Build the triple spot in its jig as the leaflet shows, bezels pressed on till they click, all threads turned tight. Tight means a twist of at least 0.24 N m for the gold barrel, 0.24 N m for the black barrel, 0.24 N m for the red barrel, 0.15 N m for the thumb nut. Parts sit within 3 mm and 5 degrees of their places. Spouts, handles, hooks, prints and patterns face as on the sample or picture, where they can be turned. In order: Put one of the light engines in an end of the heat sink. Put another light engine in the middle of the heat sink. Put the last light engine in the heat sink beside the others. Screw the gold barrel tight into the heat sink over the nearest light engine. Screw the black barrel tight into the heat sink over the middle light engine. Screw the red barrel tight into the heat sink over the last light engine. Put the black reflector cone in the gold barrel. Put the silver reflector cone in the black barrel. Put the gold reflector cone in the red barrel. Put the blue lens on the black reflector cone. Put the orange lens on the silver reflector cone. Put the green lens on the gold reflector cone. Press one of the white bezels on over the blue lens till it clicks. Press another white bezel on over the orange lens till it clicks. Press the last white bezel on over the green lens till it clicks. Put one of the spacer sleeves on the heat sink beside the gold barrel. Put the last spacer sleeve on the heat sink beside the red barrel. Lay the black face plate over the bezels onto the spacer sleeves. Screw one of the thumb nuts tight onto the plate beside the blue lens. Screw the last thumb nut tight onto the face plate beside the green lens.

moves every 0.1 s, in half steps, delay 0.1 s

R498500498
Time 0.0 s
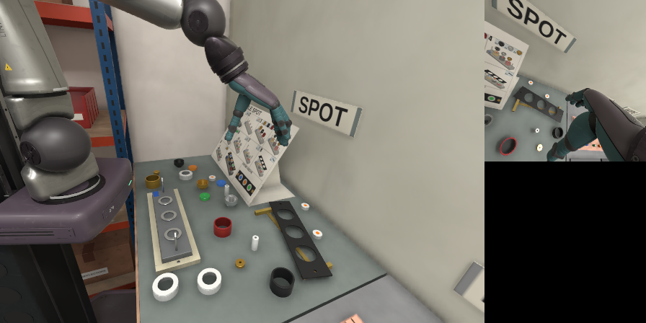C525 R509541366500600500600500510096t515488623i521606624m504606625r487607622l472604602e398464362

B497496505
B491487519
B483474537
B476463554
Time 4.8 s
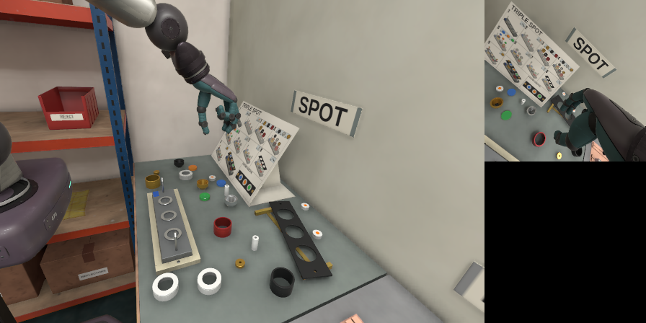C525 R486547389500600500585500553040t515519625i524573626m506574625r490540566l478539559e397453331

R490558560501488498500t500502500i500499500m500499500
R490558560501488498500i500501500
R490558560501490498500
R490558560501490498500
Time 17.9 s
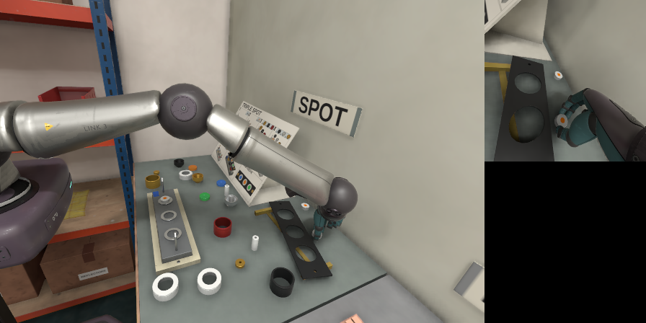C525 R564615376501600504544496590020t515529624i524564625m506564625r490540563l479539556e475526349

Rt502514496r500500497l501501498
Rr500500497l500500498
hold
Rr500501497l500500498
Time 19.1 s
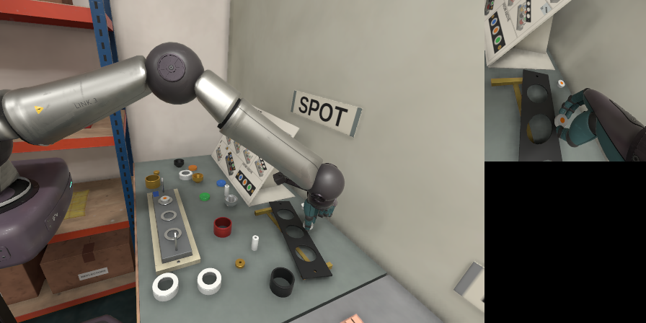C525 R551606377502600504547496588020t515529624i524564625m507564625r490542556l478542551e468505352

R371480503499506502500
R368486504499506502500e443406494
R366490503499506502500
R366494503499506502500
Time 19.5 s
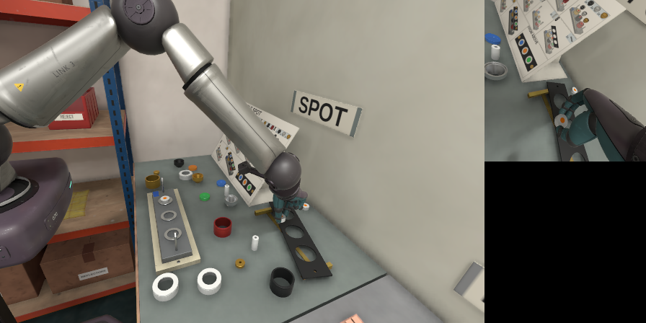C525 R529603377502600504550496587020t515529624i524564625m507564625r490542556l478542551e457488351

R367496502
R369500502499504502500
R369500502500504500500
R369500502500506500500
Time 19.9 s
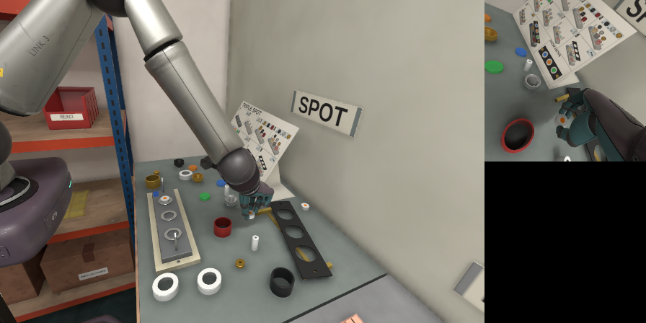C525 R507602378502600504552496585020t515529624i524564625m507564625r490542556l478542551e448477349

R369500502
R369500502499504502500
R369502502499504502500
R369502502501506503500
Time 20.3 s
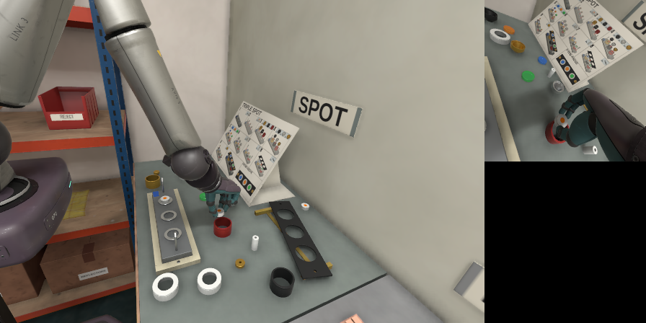C525 R485602379502600503555496584020t515529624i524564625m507564625r490542556l478542551e440470348

R371502503502506501500
R375502503500506500500
R384502502
R404500500500504500500
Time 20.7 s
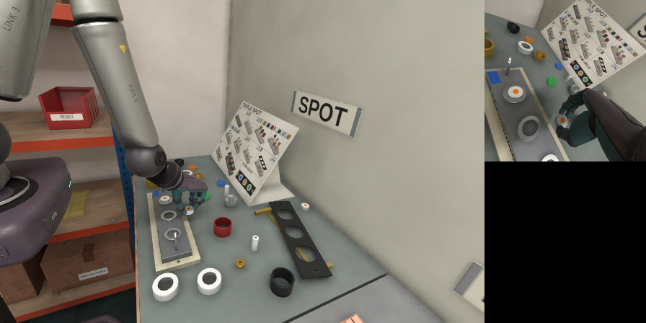C525 R463603380502600504558496582020t515529624i524564625m507564625r490542556l478542551e432466353

R428500499
R453500500
hold
hold
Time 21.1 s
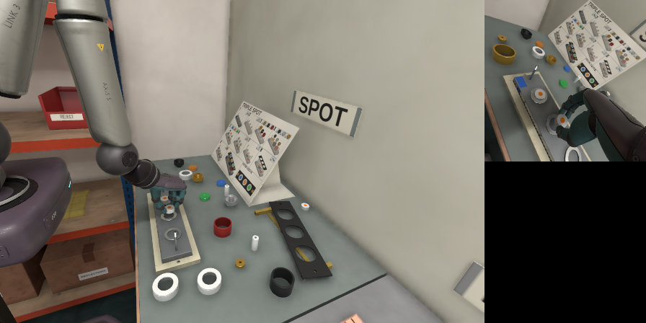C525 R453603380502600504559496581020t515529624i524564625m507564625r490542556l478542551e429466356

hold
hold
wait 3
Rt503514496m499494498r500501500
hold
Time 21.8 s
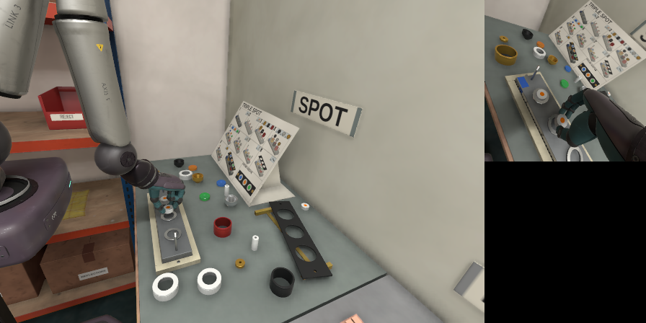C525 R453603380502600504559496581020t515529624i524564625m506564625r490543556l478542551e429466356

hold
R499510497
R500520496
R500524496
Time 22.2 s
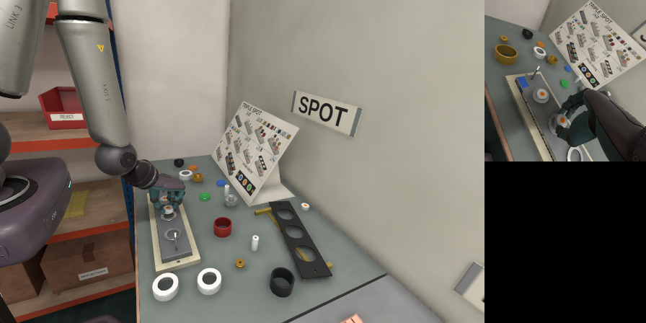C525 R453605380502600504558496581020t516529624i524564625m506563625r490543556l478542550e431467357

R501520498
hold
hold
R499500497
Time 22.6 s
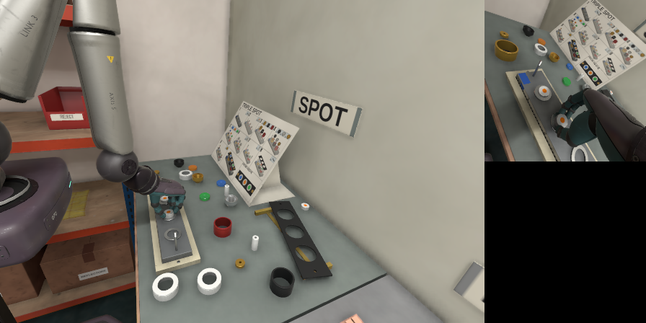C525 R453607380502600504558496581020t516529624i524564625m506563625r490543556l478542550e434470359

hold
Rt501514496
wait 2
R499500497
hold
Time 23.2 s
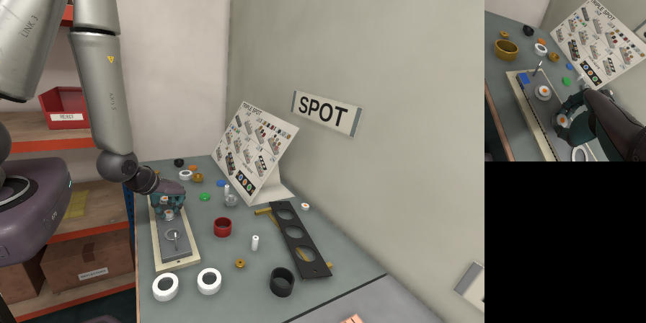C525 R453607380502600504559496581020t516529624i524564625m506563625r490543556l478542550e434470359

hold
Rt500507499i499496499m500497500
R499498497t501500500i500499500m500499500
R499494497t500498500i500502500m500502500
R499488497500498500500t500496500i500504500m500504500
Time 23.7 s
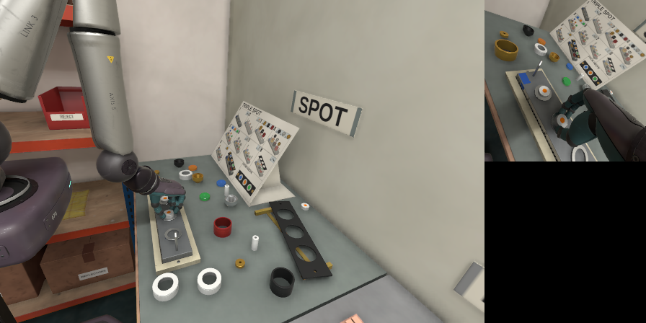C525 R453607379502600504559496581023t516527624i524566626m506564626r490543556l478542550e434470359

R503474499500494500500t500494500i500508500m500508500r500499502l500499501
R509462499498490499500i500506500r500500504l501498505
R519452501499480497500t500497500i500503500r500499505l500499504
R527446502497470497500r500499503l501498504
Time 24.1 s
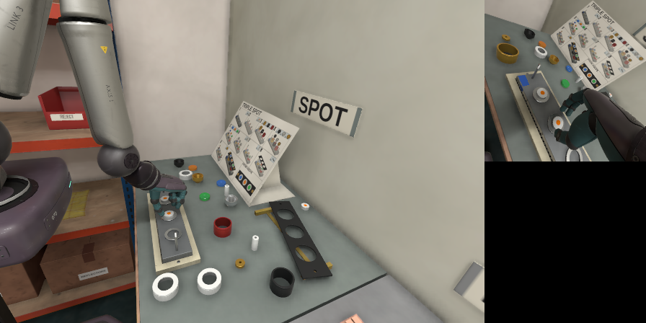C525 R455602380502600503554496584036t516522624i524573626m506572626r490542560l478540554e429465353

R536442501496464494500r500497504l500499504e455468443
R541440498495462492500l501499504
R541440498495462492500r500499503
R539442499496464492500r500500502
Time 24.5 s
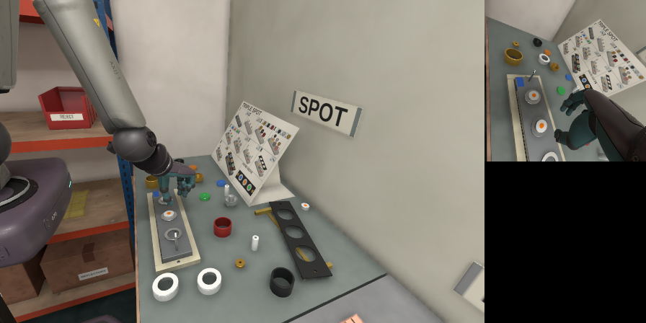C525 R461592380506600501535497594036t516521624i524573626m506572626r490540564l479539559e421459344

R532452499498470495500
R524464498497476497500r500500501
R514480497
hold
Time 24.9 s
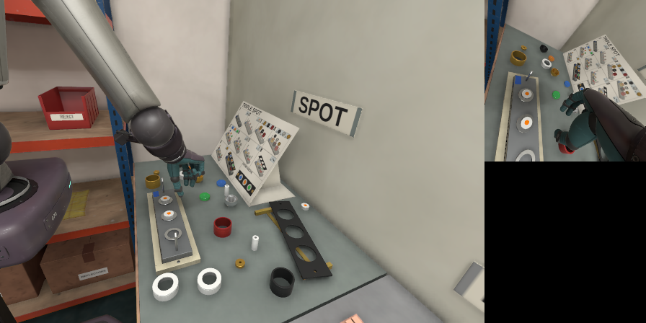C525 R467585380508600501520498598036t515521624i524573626m506572626r490540565l479539559e418458342

hold
R498498499
hold
B502501500
B510500501
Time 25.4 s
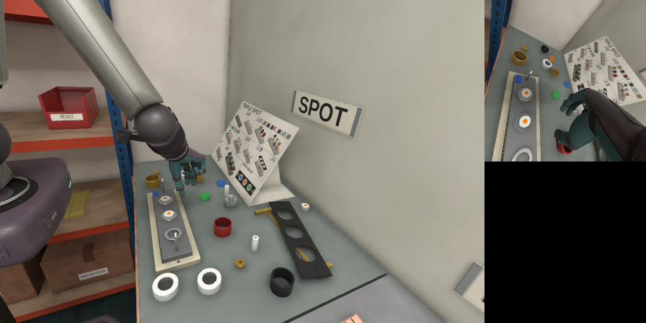C525 R467585380508600501519498598036t515521624i524573626m506572626r490540566l479539559e418458342

B525499502
B540498503
B549498503
B548498503
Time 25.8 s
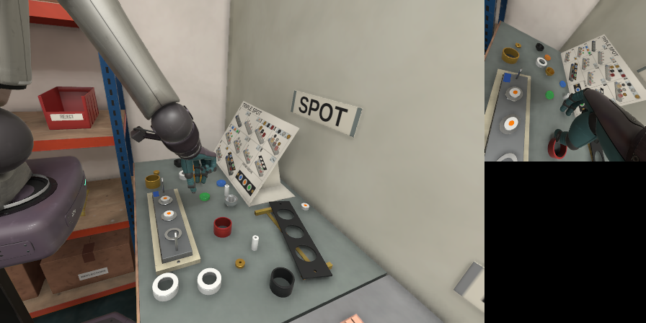C525 R479585386508600501519498598036t515521624i524573626m506572626r490540566l479539559e431458347

B538498502
B520499501
hold
hold
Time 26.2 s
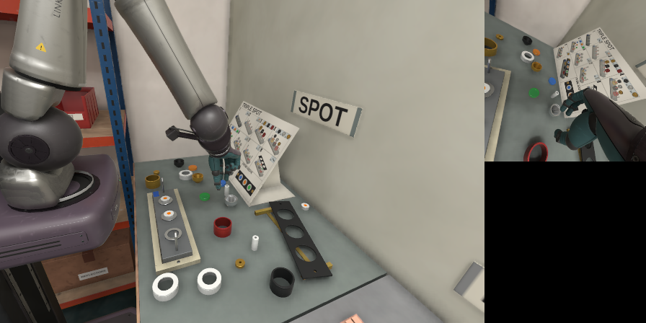C525 R489585390508600501518498598036t515521624i524573626m506572626r490540566l479539559e440458351

hold
hold
hold
hold
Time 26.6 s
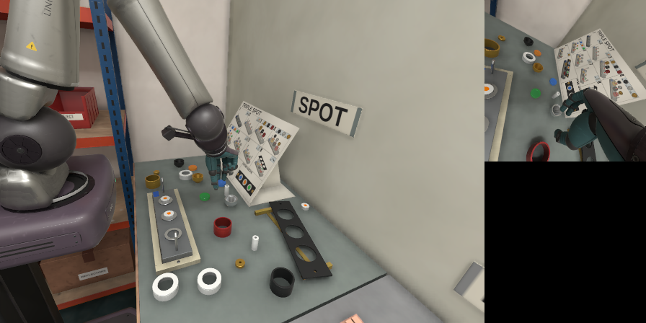C525 R488585390508600501518498598036t515521624i524573626m506572626r490540566l479539559e440458351

hold
R509492499500496500500
R526488499499490497500
R558492501500478496500
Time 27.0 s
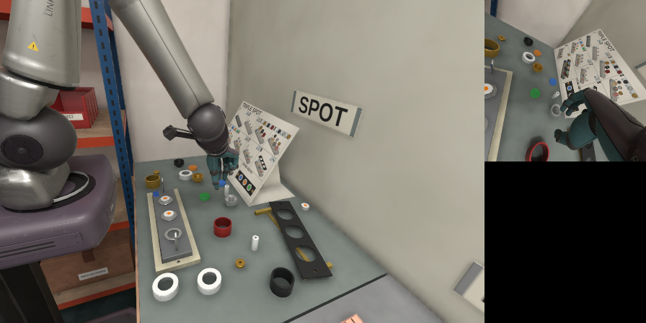C525 R490584390508600501516498599036t516521624i524573626m506572626r490540566l479539559e440458351

R587502503498466493500
R609514501499460491500
R621520502497456490500
R626524501500458489500
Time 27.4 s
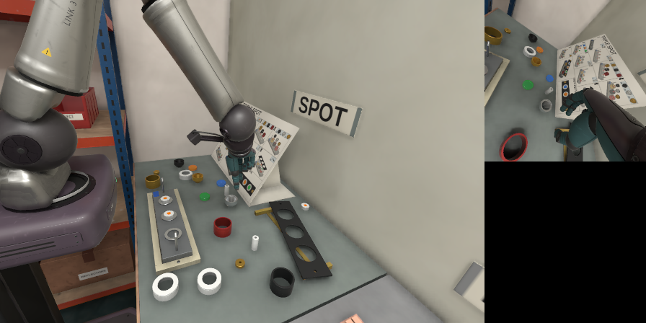C525 R507585391513599502495499600036t515521624i524573626m506572626r490540566l479539559e453464355

R627524504500458489500
R626526508502462490500
R623528515502462490500
R618532526502466490500
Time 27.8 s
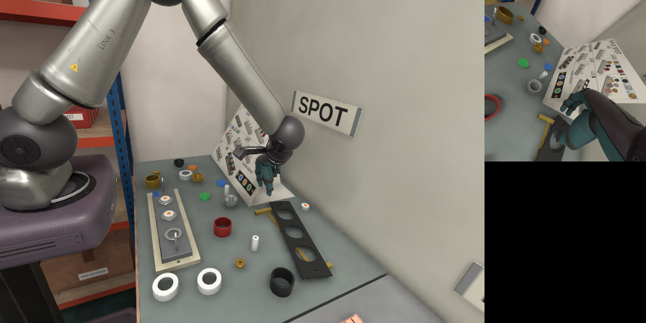C525 R529590392517598506471499596036t515521624i524573626m506572626r490540566l479539559e470477358

R612536539502468490500
R607540550502472490500e576602519
R602542557502472490500
R599542555504476491500
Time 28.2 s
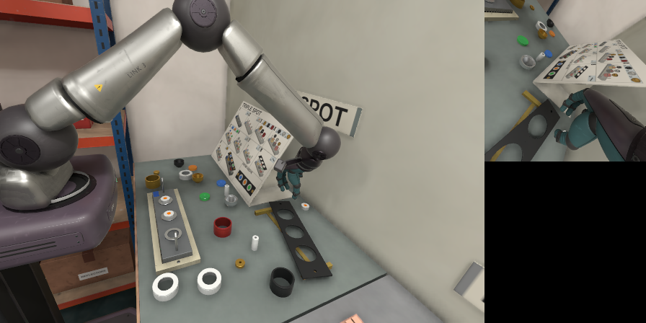C525 R548597400520597510454501589036t515521624i524573626m506572626r490540566l479539559e483494362

R589538552504480491500
R570530542503486493500
R549520529502490494500
R527510515501494496500
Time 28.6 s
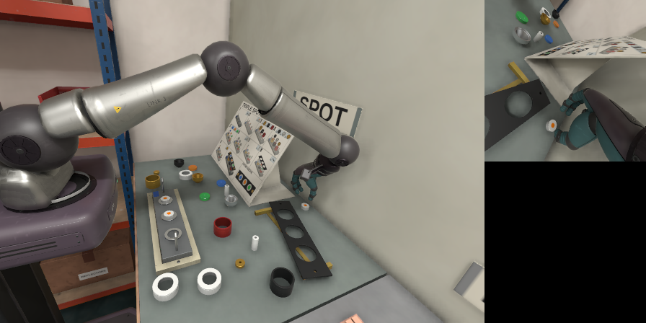C525 R561603408523596513445501584036t515521624i524573626m506572626r490540566l479539559e491511365

hold
hold
hold
hold
R498498499
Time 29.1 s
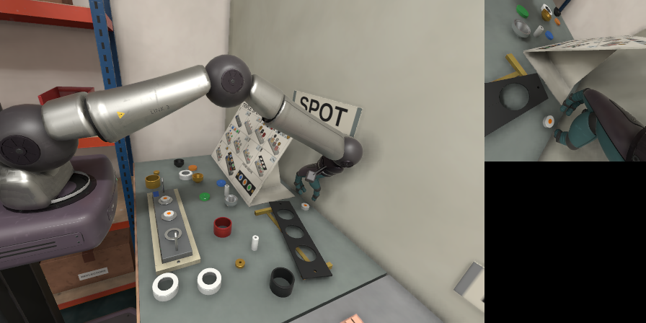C525 R563604409524596514444502583036t515521624i524573626m506572626r490540566l479539559e492514365

hold
hold
hold
hold
R496496499
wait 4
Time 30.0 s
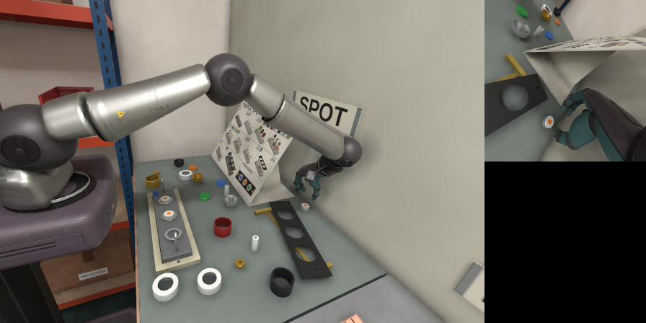C525 R563603409524596514444502583036t515521624i524573626m506572626r490540566l479539559e492513365

R500520500
R502542501
R502560501
R500560500t500505500i500494500m500495500
R498544499500500500500
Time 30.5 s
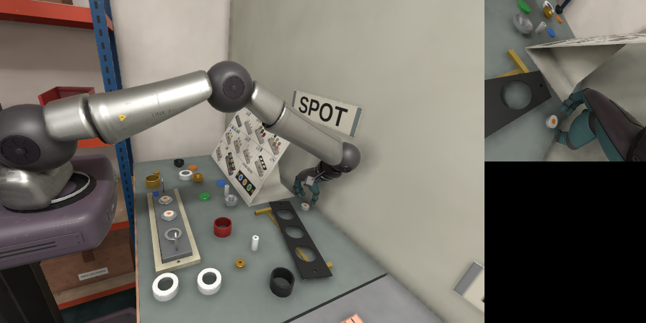C525 R563609409523596514444502583036t515521624i524573626m506572626r490540566l479539559e493517365

R498524499t499505500i499493500m500495500
Rt499504500i499494500m500494500
R499500497t500504500i500494500m500495500
Rt500499500i500499500m500494500
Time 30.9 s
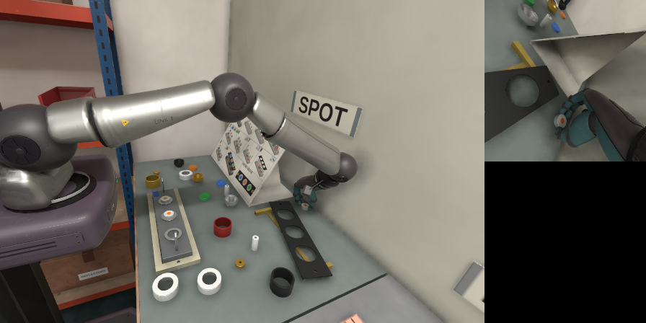C525 R563615410523596514444502583023t515527625i524565626m506565626r490540566l479539559e494522366

R499500497t501502499i500497499m500499499
Rt501509498i499495498m500498498r500501499
Rt501515497i499493498m500496498r500500497l500500498
Ri499493498m500495498l501500497
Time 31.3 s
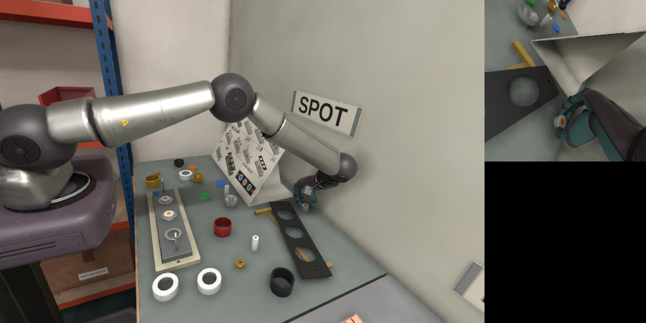C525 R563615409523596514444502583021t515527624i524563626m506563625r490540565l479539559e494522366

R494492498t502514497i499492498r500500497
R489478496500504500500m500494498r500500497l501501497
R476462489500512500500r500500497e486438492
R460450480500522500500t502514496i498491497r500500497l500500498
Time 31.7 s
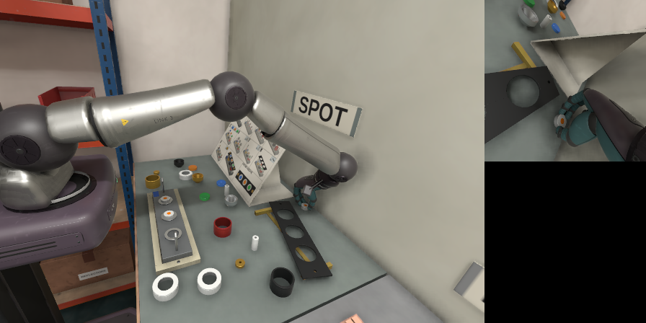C525 R563614409523596514444502583020t515528625i524563626m506563625r490540561l480539556e494520366

R441446471500530500500r500501497l500500498
R424446464500538500500l500500498
R411448459500542500500t502515496l500501498
R403450456500544500500r499501499
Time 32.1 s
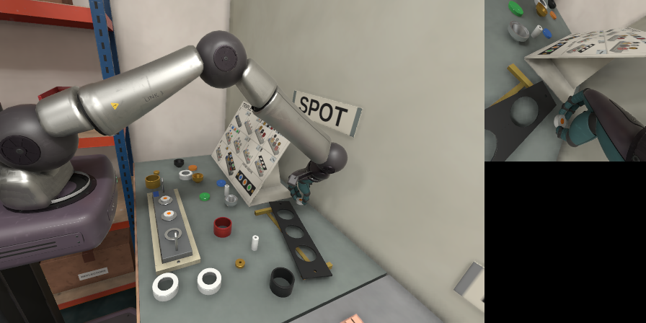C525 R553604404526596509461502592020t515528624i524563626m506563625r491541558l479540553e484496363

R400452455499542502500
R398454454499540502500e423400466
R394454453499538502500r500501499l500501499
R390454451499538502500
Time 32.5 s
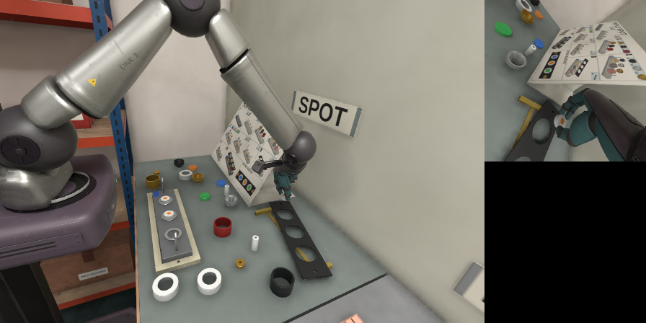C525 R536596397527596503485501599020t515528624i524563626m506563625r490541557l479540552e471477357

R388454450499540502500
R385454454500540500500
R384454455500542500500
R382454457500542500500
